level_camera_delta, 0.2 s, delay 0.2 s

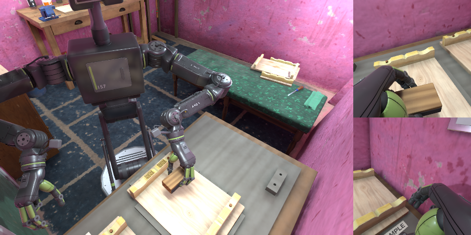R -358 619 244, 42 86 -29, -20 -23 -95, 56, tips 15 11 124, 23 82 125, 7 82 126, -10 40 66, -22 39 60. L 3 686 396, -27 89 -36, -78 1 62, 44, tips 11 -16 124, 24 -74 125, 7 -76 125, -10 -43 56, -22 -42 51. Base. Camera 797, 0 69 72, 100 -1 0

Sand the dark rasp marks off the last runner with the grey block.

R500500500500500500501t500500500i500500500m500500500r500500500l500500500 L431504546501500500485t503471493i498515497m499514496r500501500l500500500 B500500500
